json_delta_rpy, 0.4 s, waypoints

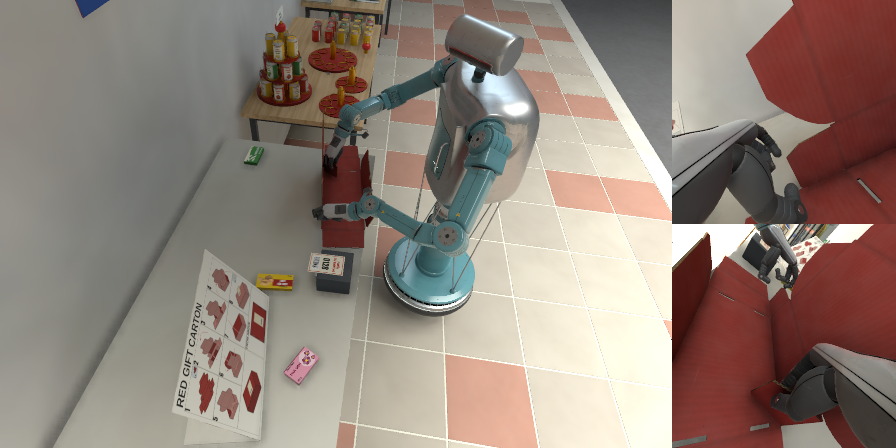R 527 -83 834, 6 -8 -99, 62 79 -3, 0, tips 15 40 123, 17 52 125, 6 45 63. L 554 215 834, 33 -32 -89, -94 -12 -31, 27, tips 16 -18 107, 16 -76 107, 6 -44 74. Base. Camera 555 1197 1912, -3 -66 -75, -100 0 4

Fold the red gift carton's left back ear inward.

{"right": {"position": {"x": 0.0, "y": -1.3, "z": -6.9}, "rotation": {"roll": -0.1, "pitch": 0.6, "yaw": 0.0}, "thumb": {"thumb_x": 5.1, "thumb_y": 27.5, "thumb_z": -13.3}, "index": {"index_x": 5.9, "index_y": -27.5, "index_z": -15.8}, "middle": {"middle_x": 0.0, "middle_y": 0.0, "middle_z": -0.2}}, "left": {"position": {"x": -26.1, "y": -31.8, "z": -6.4}, "rotation": {"roll": -0.2, "pitch": -0.4, "yaw": 0.0}, "thumb": {"thumb_x": -0.6, "thumb_y": 0.3, "thumb_z": -0.2}, "index": {"index_x": 0.0, "index_y": -0.2, "index_z": 0.0}, "middle": {"middle_x": 0.1, "middle_y": 0.0, "middle_z": 0.7}}, "base": {"forward": 0.1, "left": -0.3, "turn_left": 0.0}}
